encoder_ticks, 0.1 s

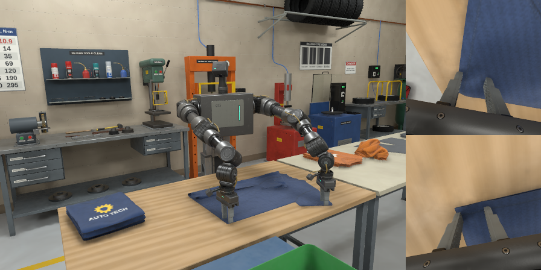R joints 81 1 -134 26 -58 33 26, 679 -223 14, 0 0 -100, -97 -22 0, 38. L joints 84 9 -140 35 -50 35 -157, 678 292 15, 0 0 -100, -95 32 0, 37. Torso joints 766. Base. Camera 1775 -639 621, -94 27 -19, 28 96 -3
2971,2055,527,2345,1384,2424,2343,38,3006,2146,459,2446,1475,2445,262,37,766,0,0,2048

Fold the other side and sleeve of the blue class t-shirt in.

2967,2052,521,2338,1389,2429,2344,41,3001,2143,455,2438,1478,2450,262,40,766,0,0,2048
